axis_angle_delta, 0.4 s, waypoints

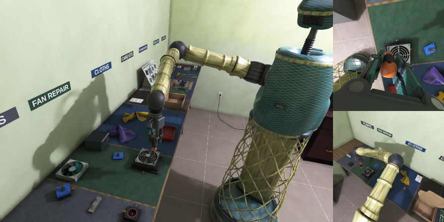R 774 -414 233, 0 1 -100, 8 -100 -1, 30. Base. Camera 1353 160 858, -66 -58 -48, -68 73 6

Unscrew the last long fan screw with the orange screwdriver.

position: 0.2 0.4 2.8; rotation: -0.73 0.12 -0.67 0.1; gripper: 0.0
base: 0.0 0.0 0.0
